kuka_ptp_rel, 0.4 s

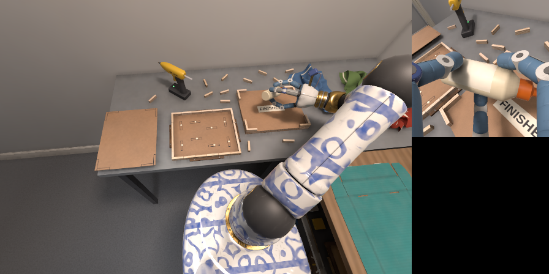R joints 54 48 4 99 67 86 -7, 499 -172 149, 54 81 -23, 44 -50 -75, 46, tips 0 -31 146, 25 15 145, -28 17 146. Torso joints 516. Base. Head -6 60. Camera 6 144 703, 49 -5 -87, -10 -100 0

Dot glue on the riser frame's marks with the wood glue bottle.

PTP_REL {A1 6.86, A2 3.31, A3 -1.45, A4 -8.73, A5 5.68, A6 -4.36, A7 -26.64}
GRIP(31.0)
SET_torso({t1 -1.4})
